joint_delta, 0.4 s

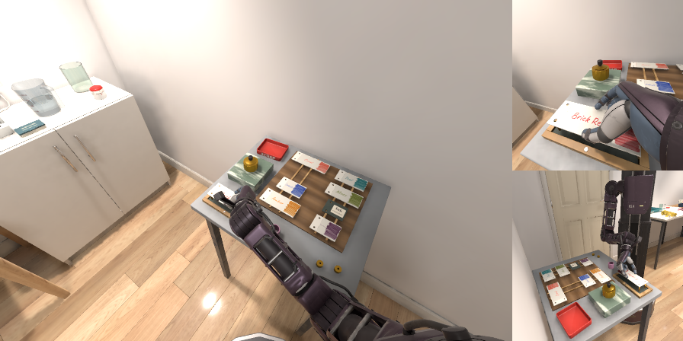R joints 16 7 -34 102 -18 -67 98, 543 -11 834, 49 50 -71, 71 -70 -1, 27, tips 13 11 105, 13 63 105, 5 37 56, -9 35 49, -18 34 45. Torso joints 666. Base. Head -10 47. Camera 130 -15 1387, 68 -12 -73, -17 -99 0

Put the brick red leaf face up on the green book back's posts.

R504493499482494510504485t501507499i500494499m500500500r500500500l500500499 B500500500
